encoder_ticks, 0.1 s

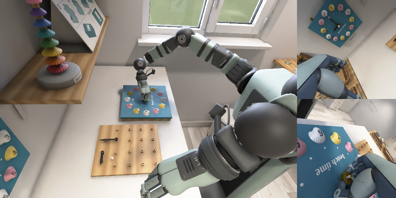R joints 119 40 -13 71 -49 -62 -96, 456 -377 34, 0 5 -100, -10 99 5, 11, tips 14 22 90, 15 55 91, 5 37 62, -8 33 55. L joints 151 32 56 96 67 -18 -28, 527 193 334, 0 0 -100, -100 0 0, 81, tips 13 10 103, 18 -89 104, 3 -89 105, -11 -90 102. Torso joints 672. Base. Camera 615 303 672, -19 -72 -67, -98 19 7
3398,2500,1904,2859,1495,1346,954,11,14,22,90,15,55,91,5,37,62,-8,33,55,3769,2416,2685,3145,2815,1845,1724,81,13,10,103,18,-89,104,3,-89,105,-11,-90,102,672,0,0,2048

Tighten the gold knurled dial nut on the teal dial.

3484,2511,1845,2983,1564,1507,1029,0,15,29,88,16,49,89,5,37,59,-8,33,53,3769,2416,2685,3146,2815,1845,1724,81,13,10,103,18,-89,104,3,-89,105,-11,-90,102,671,0,0,2048
